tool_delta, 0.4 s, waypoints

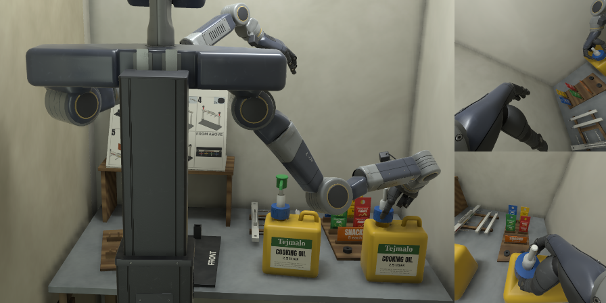R 484 648 1639, -38 92 14, 35 0 94, 49, tips 15 12 124, 23 76 125, 7 77 125, -10 43 56, -22 42 51. L 158 277 1855, 9 93 36, -97 16 -17, 96, tips 15 12 123, 21 -106 124, 4 -106 125, -13 -107 122, -28 -104 102. Base. Camera 859, 1 28 96, 100 -2 0

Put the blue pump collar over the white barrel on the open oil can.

R499499501476500553485t501516498i500493499m500493498r500500500l501500500 L500500500 B500500500
